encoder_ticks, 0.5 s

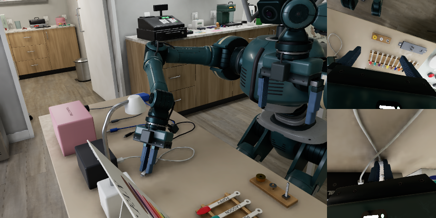R joints 101 22 -111 90 -104 52 -128, 574 -28 15, 46 22 -86, -43 90 0, 12. L joints 148 56 -117 116 -53 98 -125, 340 241 232, 0 0 -100, 0 100 0, 110. Torso joints 256. Base. Camera 859 565 484, -48 -79 -39, -84 54 -6
3192,2295,785,3077,861,2636,588,12,3728,2682,721,3368,1445,3161,631,110,256,0,0,2048

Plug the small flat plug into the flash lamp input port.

3236,2228,795,3035,894,2696,680,0,3727,2682,721,3369,1445,3160,631,110,257,0,0,2048
